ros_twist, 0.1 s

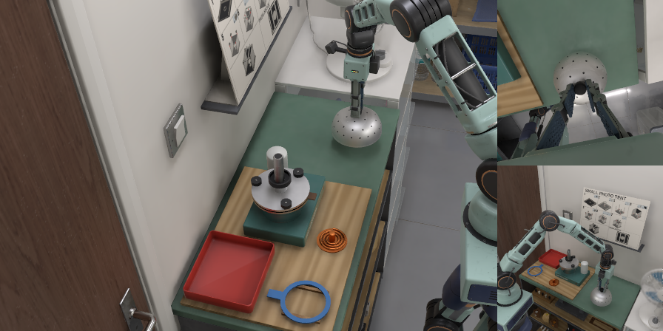R 372 -422 994, 0 1 -100, -12 -99 -1, 25. Base. Camera 257 1007 2188, 21 -68 -70, -97 -22 -8

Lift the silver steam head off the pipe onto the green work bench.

twist: {linear: {x: -0.037, y: -0.072, z: -0.141}, angular: {x: 0.00, y: 0.00, z: 0.00}}
gripper: {position: 0.000}
cmd_vel: {linear: {x: 0.000, y: 0.000}, angular: {z: 0.00}}
